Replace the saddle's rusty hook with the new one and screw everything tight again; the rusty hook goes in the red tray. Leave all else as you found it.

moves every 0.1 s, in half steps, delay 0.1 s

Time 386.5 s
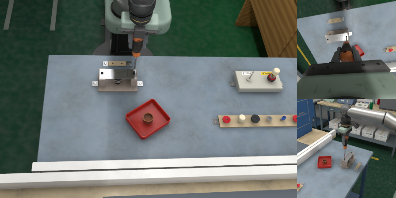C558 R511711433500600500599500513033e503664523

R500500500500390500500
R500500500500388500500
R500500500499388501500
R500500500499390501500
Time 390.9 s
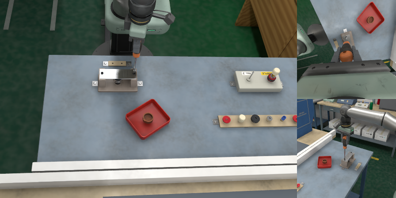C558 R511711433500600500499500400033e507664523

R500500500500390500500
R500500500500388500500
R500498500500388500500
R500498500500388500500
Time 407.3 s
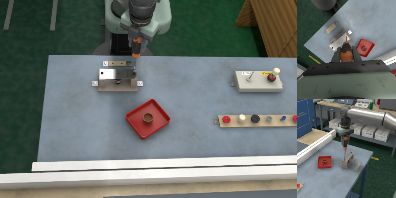C558 R511713433500600500589500454033e505664523

R500504500500524500500
R500506500500518500500
hold
hold
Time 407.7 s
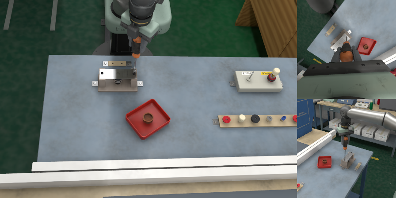C558 R511713433500600500583500444033e505664523

R501506499500526500500
R501506499500546500500
R501506499500534500500
R499506499500516497500
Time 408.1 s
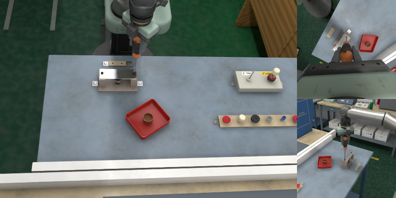C558 R511713433499600500572501431033e506664523

hold
hold
R501504499500496500500
R501502499500488500500
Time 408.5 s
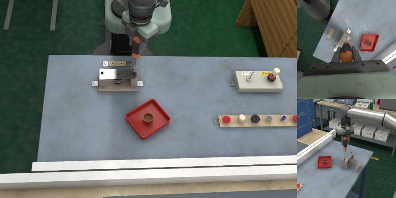C558 R511713433500600500571500430033e506664523

R500494500500490500500
R497488500499490499500
R487480498499462499500
R477478497500430500500
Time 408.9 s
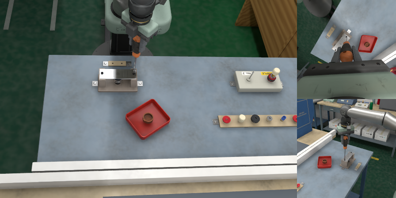C558 R510711433501600500579500438033e506664523

R470484498501410501500
R467488498500402500500
R466492497500400500500
R466494497500398500500
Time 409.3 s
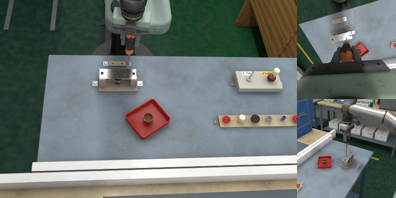C558 R504707433500600500600500503033e502664522

R466496497500398500500
R466496497500398500500
R467496498499398501500
R467498498499398501500
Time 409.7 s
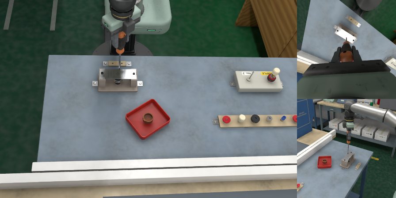C558 R497707432500600500576499565033e498665521

R466500497500398500500
R465502495500396500500
R466502497500396500500
R467504498500400500500
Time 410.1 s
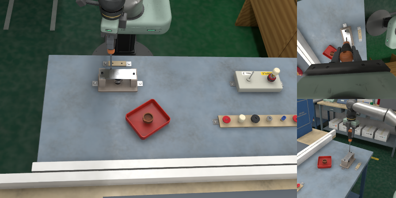C558 R489707431500600500497500600033e494665520

R470510498500408500500
R476510498500420500500
R483508497499444501500
R490508498499468501500
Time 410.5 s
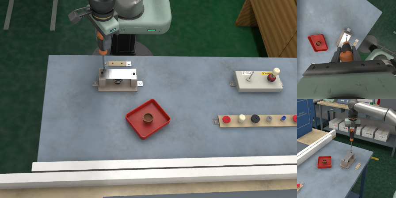C558 R483708431500600500441500581033e490666520

R496504501500486500500
hold
hold
hold
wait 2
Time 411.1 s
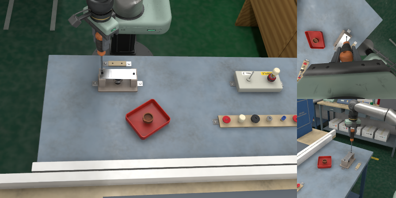C558 R482709431500600500430500571033e489666520

hold
R501500501
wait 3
R500502500
R499506501
R499512501
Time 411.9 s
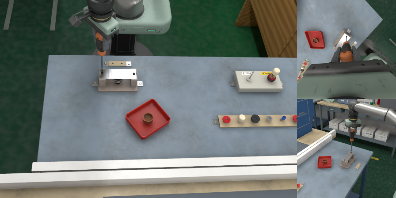C558 R482710431500600500430500571033e489666520

R500514500500508500500
R500510500500546500500
R500502500500588500500
R500502500501608501500
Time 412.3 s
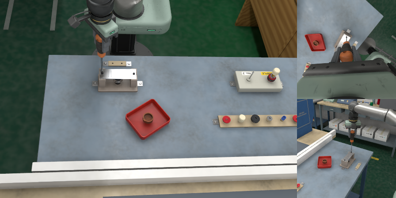C558 R482712431500600500442500581033e490665521

R500502500501612501500
R500502500500612500500
R500502500500612500500
R500502500501610501500
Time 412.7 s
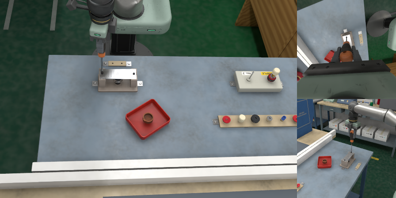C558 R482712431500600500522500598033e492665520

R500502500500610500500
R499502501500612500500
R500502500500612500500
R500502500501612501500
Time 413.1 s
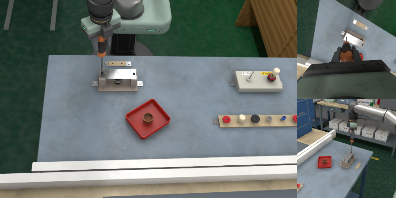C558 R482712431500600500588500548033e495665520

R500502500501612499500
R500502500500612500500
R500502500500612500500
R500502500500610500500
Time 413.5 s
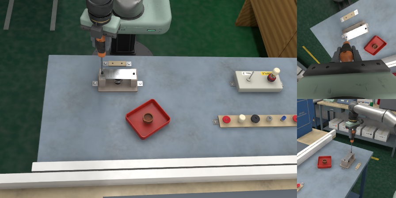C558 R482712431500600500593500464033e497666519

R500502500501610499500
R501502499500612500500
R501502499500612500500
R500502500500612500500
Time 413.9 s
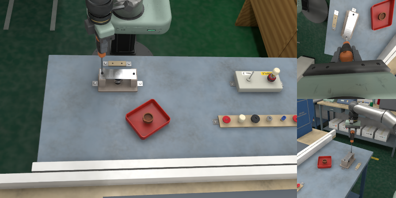C558 R482712431501600500544500410033e500666519

R500502500500612500500
R500502500500610500500
R500502500500602500500
R500502500500564500500
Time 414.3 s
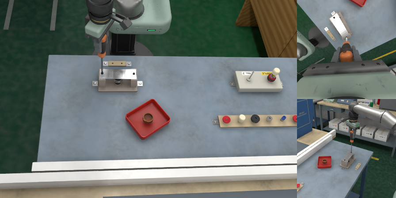C558 R482712431501600500452500412033e502666518

R500502500500522500500
hold
R500502500500500500500
hold
hold
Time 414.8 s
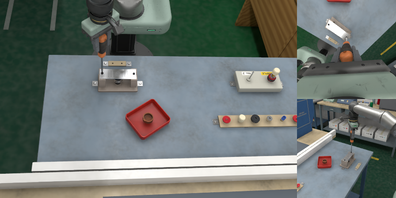C558 R482712431501600499429500430033e503666518

R500496500
R500492500500490500500
R499492501500452500500
R497496500500410500500
R499498499500392500500
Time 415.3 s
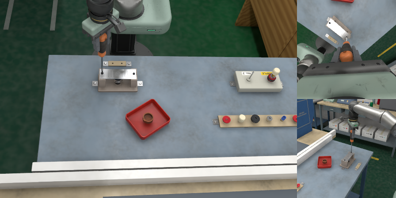C558 R482711431500600500441500420033e503666518

R500498500500390500500
R500498500500388500500
R500500500500388500500
R501500499501390499500
